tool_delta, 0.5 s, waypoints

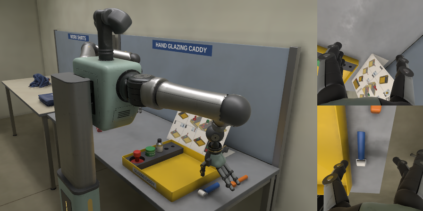R 261 680 1061, 9 99 9, 73 0 -68, 112, tips 0 -66 145, 23 103 129, 0 64 146, -23 100 131. L -105 532 1684, 13 98 11, 36 -15 92, 126, tips 0 76 145, 23 -74 147, 0 -74 147, -23 -74 147. Base. Camera 772, 0 30 95, 100 -1 0

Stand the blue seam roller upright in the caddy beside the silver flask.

R479495511500500498508t500496500i500500500m500504500r500503497 L500500500500500500500 B500500500
